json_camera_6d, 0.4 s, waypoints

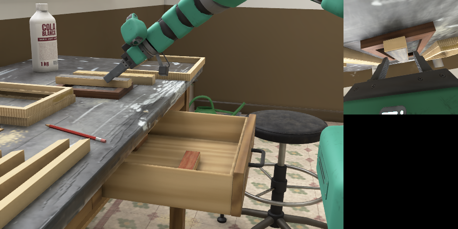R -170 -113 1216, -76 57 31, -19 27 -94, 66. Camera 432, 2 -96 -28
{"arm": {"position": [-0.170, -0.113, 1.216], "rotation": [0.621, 0.777, 0.100, -0.187, 0.271, -0.944], "gripper": 0.066}}

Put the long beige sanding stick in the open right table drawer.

{"arm": {"position": [-0.143, -0.182, 1.239], "rotation": [0.613, 0.789, 0.044, -0.269, 0.260, -0.927], "gripper": 0.079}}
